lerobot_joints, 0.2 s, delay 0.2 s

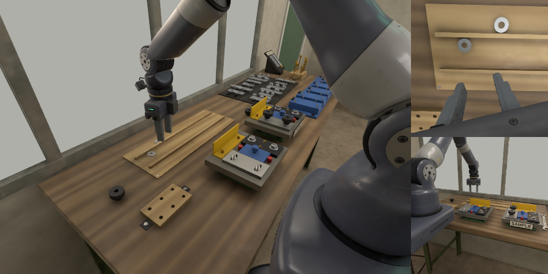R joints 4 54 74 0 52 -21, 582 -37 88, 0 0 -100, 29 -96 0, 41. Torso joints 535. Base. Camera 157 352 438, 48 -69 -54, -81 -58 2
{"j1.pos": 4.0, "j2.pos": 54.0, "j3.pos": 74.2, "j4.pos": -0.1, "j5.pos": 52.0, "j6.pos": -21.1, "grip.pos": 37, "t1.pos": 535.1, "forward.pos": 0.0, "left.pos": 0.0, "turn_left.pos": 0.0}

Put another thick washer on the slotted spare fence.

{"j1.pos": 0.9, "j2.pos": 63.3, "j3.pos": 64.5, "j4.pos": 0.2, "j5.pos": 52.3, "j6.pos": -0.1, "grip.pos": 37, "t1.pos": 535.1, "forward.pos": 0.0, "left.pos": 0.0, "turn_left.pos": 0.0}
